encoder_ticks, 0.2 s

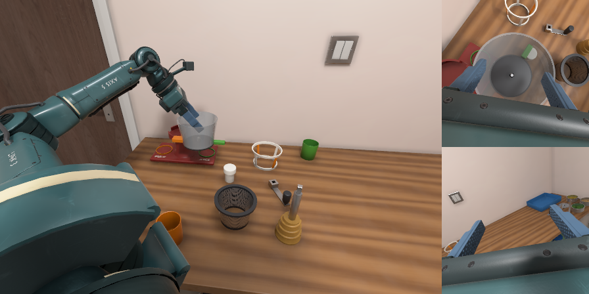R joints 28 95 31 139 -101 59 51, 368 -262 478, 97 24 -7, 24 -97 1, 110. L joints 100 102 -81 90 -71 80 -37, 385 567 207, 52 -25 -82, -43 -90 1, 93. Torso joints 374. Base. Head 52 31. Camera 85 70 465, 53 67 -52, 78 -62 0
2363,3133,2399,3635,902,2717,2634,110,3185,3212,1122,3071,1244,2960,1631,93,374,0,0,2048,2634,2406

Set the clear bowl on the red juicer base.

2362,3134,2399,3634,901,2716,2635,110,3181,3201,1124,3037,1245,2965,1611,98,374,0,0,2048,2634,2406
